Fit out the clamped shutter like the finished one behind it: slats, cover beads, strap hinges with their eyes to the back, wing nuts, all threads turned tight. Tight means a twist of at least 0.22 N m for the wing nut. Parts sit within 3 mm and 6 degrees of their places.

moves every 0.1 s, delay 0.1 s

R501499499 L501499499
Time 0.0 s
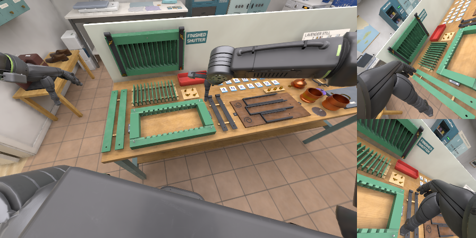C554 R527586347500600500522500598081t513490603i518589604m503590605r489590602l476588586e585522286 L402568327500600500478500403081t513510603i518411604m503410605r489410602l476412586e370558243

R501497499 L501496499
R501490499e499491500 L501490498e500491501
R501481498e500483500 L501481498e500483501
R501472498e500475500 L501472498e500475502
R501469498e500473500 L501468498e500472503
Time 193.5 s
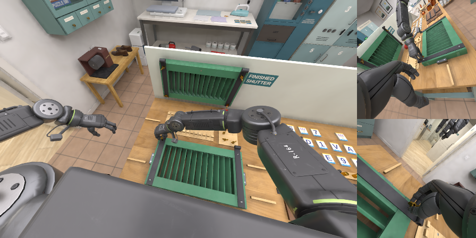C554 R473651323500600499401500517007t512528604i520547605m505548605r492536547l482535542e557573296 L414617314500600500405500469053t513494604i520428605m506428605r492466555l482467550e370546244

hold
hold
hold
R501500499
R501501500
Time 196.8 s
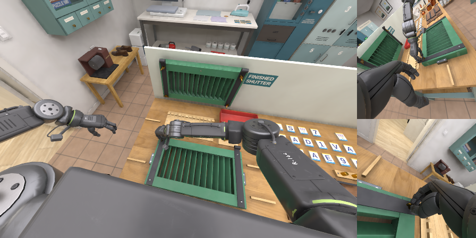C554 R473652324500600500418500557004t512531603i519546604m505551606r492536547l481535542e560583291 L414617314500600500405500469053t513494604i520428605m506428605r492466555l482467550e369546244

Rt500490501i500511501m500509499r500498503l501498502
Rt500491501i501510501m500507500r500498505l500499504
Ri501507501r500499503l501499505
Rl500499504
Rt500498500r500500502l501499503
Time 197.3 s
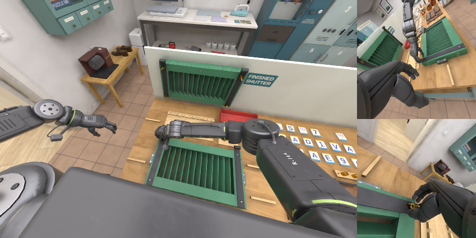C554 R473652324500600500418500557025t512521604i520558605m505559605r492534551l482534547e560583291 L414617314500600500405500469053t513494604i520428605m506428605r492466555l482467550e369546244

R501498499l500499502
R502489499e503491504
R507480500r500500502l500500501e509485506
R524481503500499500500e523483503
R543489506e537483498
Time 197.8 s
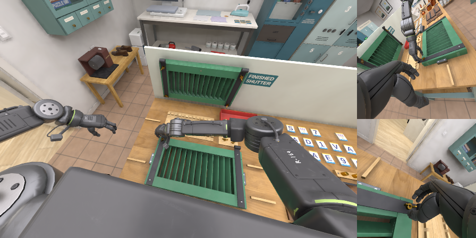C554 R474648324500600500418500557027t512520604i520559605m505559605r492534554l482532549e562580292 L414617314500600500405500469053t513494604i520428605m506428605r492466555l482467550e370546244

R557496508500498500500r500500502
R563499509
R564499510500498500500
R563500509499498500500
R563499510499498500500e536475489
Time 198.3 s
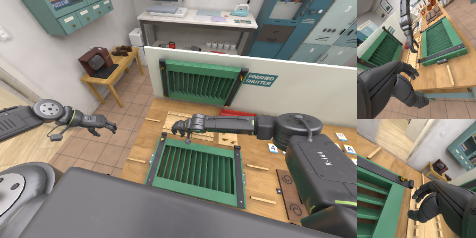C554 R499647328500600501416500555027t512520604i520559605m505559605r492534556l482533550e579573289 L414617314500600500405500469053t513494604i520428605m506428605r492466555l482467550e369546244

R563499510500498500500e532474489
R563499510500498500500e529472489
R563500510
R564499510500499500500
R563499510500498500500
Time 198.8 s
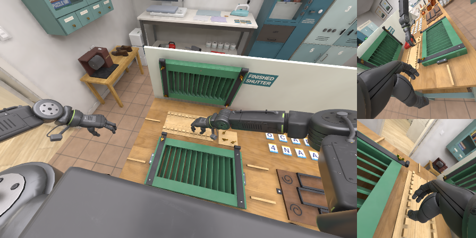C554 R526646333500600500415500553027t512520604i520559605m505559605r492534556l482533550e594563284 L414617314500600500405500469053t513494604i520428605m506428605r492466555l482467550e369546244

R563499509
R563500509500498500500
R564500509500498500500
R562501509500497500500
R556509508e506513486
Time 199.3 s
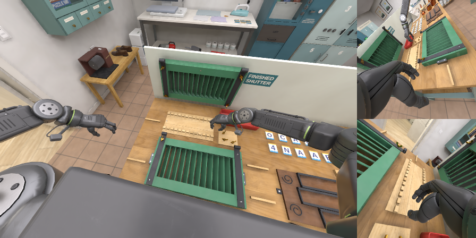C554 R553646337500600500414500550027t512520604i520559605m505559605r492534556l482533550e605566272 L414617314500600500405500469053t513494604i520428605m506428605r492466555l482467550e369546244

R546519506
R529527503
R514530501
R504522499
hold
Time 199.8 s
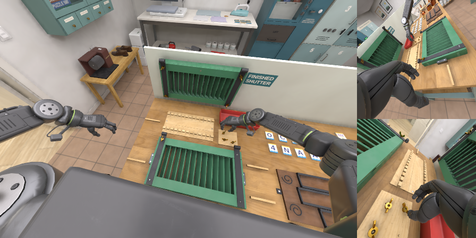C554 R568656340499600499413500549027t512520604i520559605m505559605r492534556l482533550e605574268 L414617314500600500405500469053t513494604i520428605m506428605r492466555l482467550e369546244

R500503499
hold
hold
R500507499
R501514499501500499500
R501519499
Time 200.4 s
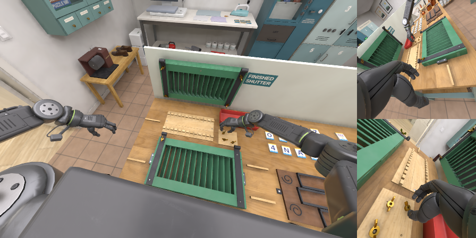C554 R568658340500600500413500549027t512520604i520559605m505559605r492534556l482533550e604576269 L414617314500600500405500469053t513494604i520428605m506428605r492466555l482467550e369546244

R500519499
R500512499
R500506499
hold
hold
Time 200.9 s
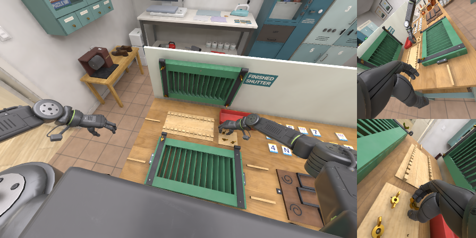C554 R568665340501600500413500549027t512520604i520559605m505559605r492534556l482533550e601581269 L414617314500600500405500469053t513494604i520428605m506428605r492466555l482467550e369546244

Ri500501500
Rt500502500i500498500m500497500
Rt500504500i500496500m500495500
Rm500495500
Rt500503500i500495500m500495500
Rt500503500i500495500m500495500
Ri500495500m500495500
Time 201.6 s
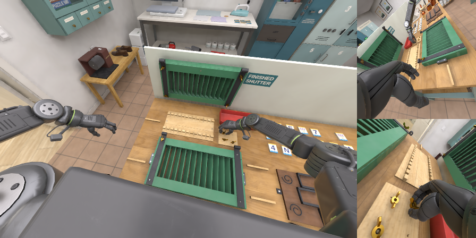C554 R568665340501600501413500549019t512523604i520555605m505554605r492534556l482533550e601581269 L414617314500600500405500469053t513494604i520428605m506428605r492466555l482467550e369546244

Rt500503500i500495500m500495500
Rt500503501i500495500m500495500
Rt500503501i500495500m500495500
Rt500499500i500494500m500499500
Rt500504499i499498499m500498499r500500499
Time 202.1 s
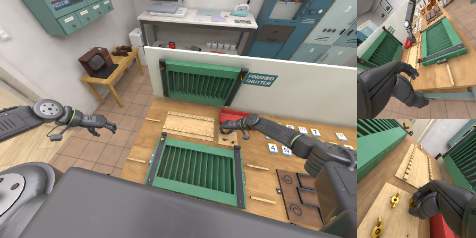C554 R568665340501600501413500549010t512526605i521549606m505548606r492534556l482533550e601581269 L414617314500600500405500469053t513494604i520428605m506428605r492466555l482467550e369546244

Rt501509497i498497498m500496497r500500498l500501499
Rt501511497i498497498m500495497r500500497l501500498
Rt502511497i499495498m500494497
Ri499494498r500500498l501500498
Rm499494498r499500498l500500498
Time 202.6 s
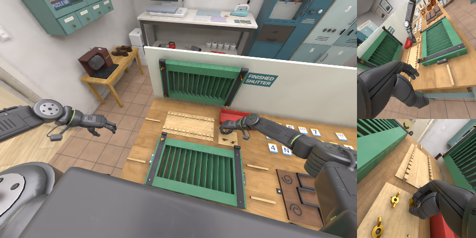C554 R568665340501600501413500549008t512528604i520548605m506547605r492534553l482533548e601581269 L414617314500600500405500469053t513494604i520428605m506428605r492466555l482467550e369546244

Rr499500498
hold
R501498499t501510497r500500498l500501498
R500489499
R500477499e510483500
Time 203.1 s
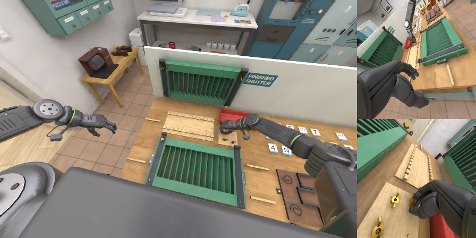C554 R569665340501600501413500549007t513528604i520548605m505547606r491534551l482533546e601581269 L414617314500600500405500469053t513494604i520428605m506428605r492466555l482467550e369546244

R499460498r500501498l500501498e517472498
R495450495e520466495
R480456485e518469495
R464469475499498501500e513473496
R452484467r500501499
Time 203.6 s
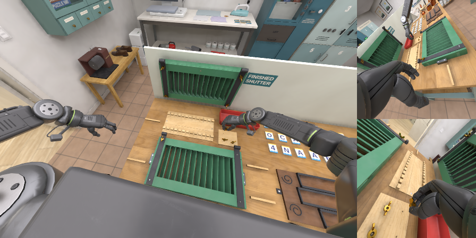C554 R566650338501600501413501549007t513528604i520548605m505546606r492535548l482535543e608570268 L414617314500600500405500469053t513494604i520428605m506428605r492466555l482467550e369546244

R446493464499497501500
R444498463500497501500
R443499463500497501500
R443499462500497501500
R443499461499497500500
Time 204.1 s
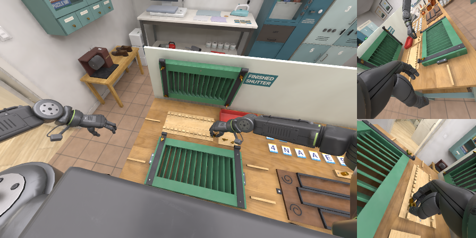C554 R544646324501600501411500546007t513528604i520548605m505546606r492535547l482535543e608562270 L414617314500600500405500469053t513494604i520428605m506428605r492466555l482467550e369546244

R444500461
R444500462500498501500
R444499463500498501500
R445499464500498501500
R444499463500497501500
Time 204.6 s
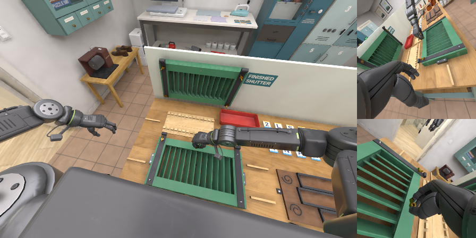C554 R519646308501600500409501542007t513528604i520548605m505546606r492535547l482535543e602569274 L414617314500600500405500469053t513494604i520428605m506428605r492466555l482467550e369546244

R444499463
R444499463501497501500
R445499463t500510497r500501499
R445499462500497500500e455530511
R445500462e451527510
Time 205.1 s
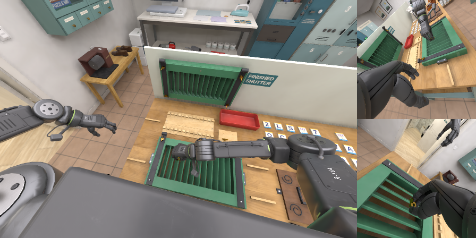C554 R494646292500600500408500538007t512528604i520548605m505546606r492536547l482535543e589585278 L414617314500600500405500469053t513494604i520428605m506428605r492466555l482467550e369546244

R445500463500497500500
R445500463
R448501464501497501500
R453504468
R469512478500498501500
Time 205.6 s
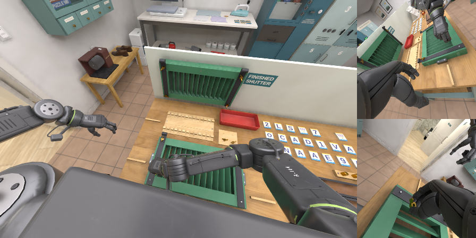C554 R470646276501600500406501535007t512528604i520548605m505547606r492536547l482535543e566597281 L414617314500600500405500469053t513494604i520428605m506428605r492466555l482467550e369546244

R485519488
R497516496
R501509499
hold
hold
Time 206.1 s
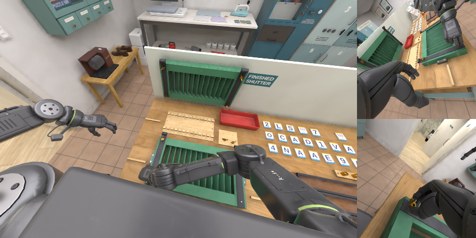C554 R462652271500600500406500534007t512528604i520548605m505547606r492536547l482535543e558602278 L414617314500600500405500469053t513494604i520428605m506428605r492466555l482467550e369546244

hold
R500501500
R500502501
R500503501
R500503500
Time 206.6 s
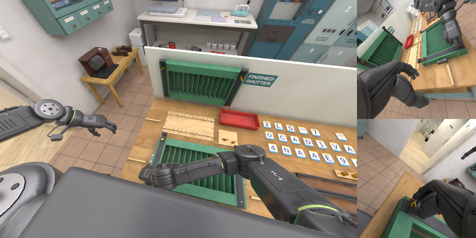C554 R462653271500600500406500534007t512528604i520548605m505547606r492536547l482535543e558602278 L414617314500600500405500469053t513494604i520428605m506428605r492466555l482467550e370546244

R501503499
R501502498
hold
R501501498
R501501499500503500500t501509497i500496499m500496498e498501500
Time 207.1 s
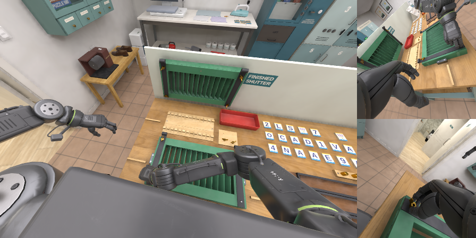C554 R462654272500600500406500534007t512528604i520548605m505546605r492536547l482535543e558602277 L414617314500600500405500469053t513494604i520428605m506428605r492466555l482467550e369546244

R500501499500507500500t501507498i500497499m500497498r500500501
R500501499500513500500l500500501
R501501499500518500500t501508497r500499501
R501500499501521500500t502510497m500496498
R501500499501522500500t502511497m500495498
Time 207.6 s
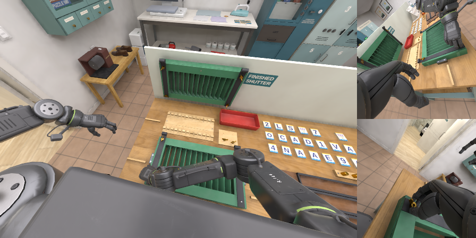C554 R462654272500600500411500546007t511527604i520547605m505547605r492536548l482535544e557605274 L414617314500600500405500469053t513494604i520428605m506428605r492466555l482467550e369546244

R501499499501521500500t503510497i499497499r500501499l500500499
R501497499500519500500m500494498e491511487
R500495499500513500500i499496499
R500493499t504510497
hold
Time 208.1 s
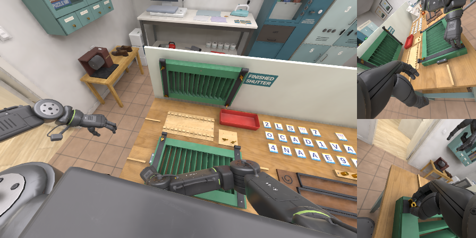C554 R462653272500600500428500569007t511528604i521548605m506547606r492536547l481535543e555611267 L414617314500600500405500469053t513494604i520428605m506428605r492466555l482467550e370546244

hold
Rt501504499i499497499m499496498
hold
Rt501505499i499497499m500495498
Rm500496498
Rt501501500i500501500m500500499r500499501l501500501
Rt500493501i501509501m500508500r500498505l501499505
Rt500488501i502514501m500512500l501498506
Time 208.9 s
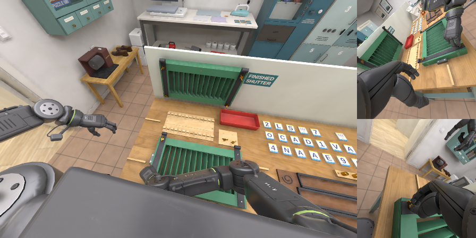C554 R462652272500600500429500570001t512532603i520545605m505546605r492536548l482535543e554611267 L414617314500600500405500469053t513494604i520428605m506428605r492466555l482467550e369546244

Rt500486501i500513500m500512500l500499504
Rm500508500
Rt500496500i499503500r500500502l500500502
hold
R502497499
R504488500t500501500r500500502
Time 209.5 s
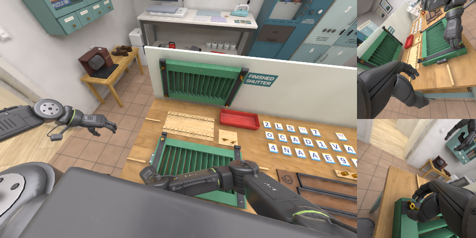C554 R462652272500600500429500570028t512519604i520560605m505559605r492534553l482533549e554611267 L414617314500600500405500469053t513494604i520428605m506428605r492466555l482467550e370546244

R509480504
R525482513500501500500
R543489523500502500500r500499501
R557496528500503500500e556482505
R562499531500503500500e560477502
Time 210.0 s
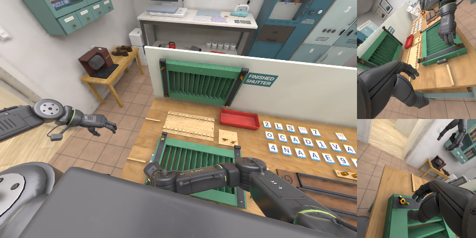C554 R469647276500600500430500571027t512520604i520559606m505559605r492534555l482533550e562609269 L415617314500600500405500469053t513494604i520428605m506428605r492466555l482467550e370546244

R562500531500503500500e559474498
R561500532500503499500e557472494
R561499532501503499500e554471491
R562499532501503500500e551469488
R562499532500503500500
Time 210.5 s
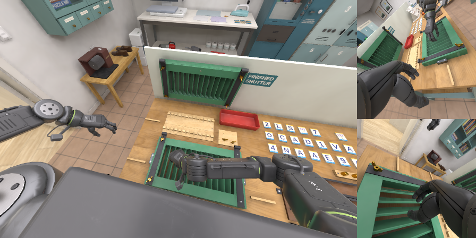C554 R496647290500600500433500574027t512520604i520559606m505559605r492533556l482533550e587598268 L414617314500600500405500469053t513494604i520428605m506428605r492466555l482467550e369546244

R562500531500503500500
R562500531500503500500
R562499532500503500500
R561499532500503500500
R562499532500503500500e524468487
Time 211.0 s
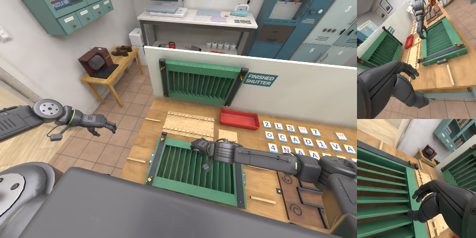C554 R522646304500600500436500577027t512520604i520559606m505559605r492533556l482533550e606583261 L414617314500600500405500469053t513494604i520428605m506428605r492466555l482467550e369546244

R562500531500503500500e520469489
R562499532501503499500e516471492
R562499532501503499500e512474495
R561500531500503500500e508476500
R557507529500503500500e504481504
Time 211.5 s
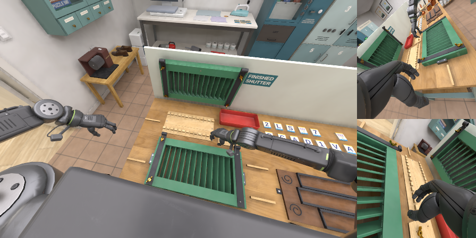C554 R549647318500600500439500579027t512520604i520559606m505559605r492533556l482533550e615571256 L414617314500600500405500469053t513494604i520428605m506428605r492466555l482467550e369546244

R549515525500503500500
R533526516
R516530508
R505524501
hold
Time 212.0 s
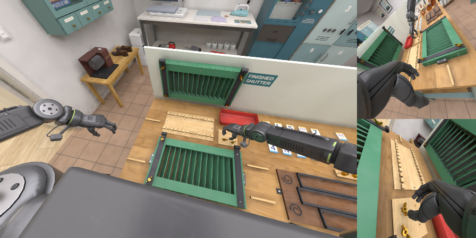C554 R567654328500600499442500581027t512520604i520559606m505559605r492533556l482533550e614567259 L414617314500600500405500469053t513494604i520428605m506428605r492466555l482467550e369546244

hold
hold
hold
R499501499500508500500
R499503499500516500500
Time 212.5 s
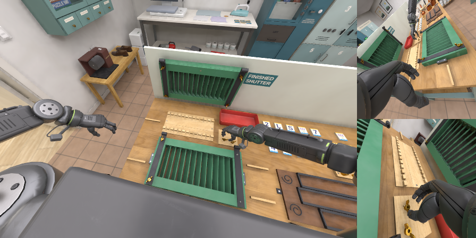C554 R568657328500600500442500581027t512520604i520559606m505559605r492533556l482533550e613569260 L414617314500600500405500469053t513494604i520428605m506428605r492466555l482467550e369546244

R499503499501522500500
R500503499501523500500
R501505499501523500500
R500509499501521500500
R500515499501514500500
